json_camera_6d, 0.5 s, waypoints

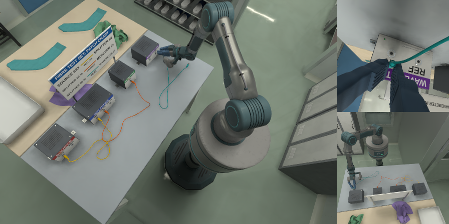R -60 -414 1251, -80 -19 56, -46 80 -39, 9. Base. Camera 1082, 8 -38 -92
{"arm": {"position": [-0.060, -0.414, 1.251], "rotation": [0.374, 0.572, 0.730, -0.464, 0.797, -0.387], "gripper": 0.009}, "base": [0.000, 0.000, 0.000]}

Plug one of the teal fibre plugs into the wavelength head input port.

{"arm": {"position": [-0.063, -0.409, 1.263], "rotation": [0.378, 0.567, 0.732, -0.464, 0.800, -0.380], "gripper": 0.000}, "base": [0.000, 0.000, 0.000]}
